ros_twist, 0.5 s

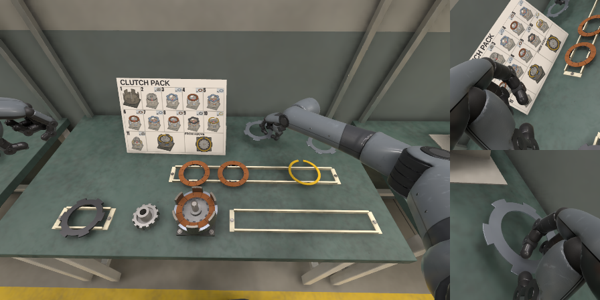R 724 -240 50, 1 2 -100, 89 46 2, 7, tips 16 29 108, 25 61 110, 6 45 63, -13 42 57. L 470 399 313, 0 0 -100, -76 65 0, 12, tips 17 -26 108, 26 -66 109, 6 -44 74, -13 -41 67. Base. Camera 130 -5 632, 67 -5 -74, -7 -100 0

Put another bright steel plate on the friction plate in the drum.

right_twist: {linear: {x: -0.157, y: 0.083, z: 0.055}, angular: {x: 0.09, y: -0.05, z: 0.40}}
right_gripper: {position: 0.000}
right_thumb: {thumb_x: 0.000, thumb_y: 0.000, thumb_z: 0.000}
right_index: {index_x: 0.000, index_y: 0.000, index_z: 0.000}
right_middle: {middle_x: 0.000, middle_y: 0.000, middle_z: 0.000}
right_ring: {ring_x: 0.000, ring_y: 0.000, ring_z: 0.000}
left_twist: {linear: {x: 0.000, y: 0.000, z: 0.000}, angular: {x: 0.00, y: 0.00, z: 0.00}}
left_gripper: {position: 0.012}
left_thumb: {thumb_x: 0.000, thumb_y: 0.000, thumb_z: 0.000}
left_index: {index_x: 0.000, index_y: 0.000, index_z: 0.000}
left_middle: {middle_x: 0.000, middle_y: 0.000, middle_z: 0.000}
left_ring: {ring_x: 0.000, ring_y: 0.000, ring_z: 0.000}
cmd_vel: {linear: {x: 0.000, y: 0.000}, angular: {z: 0.000}}
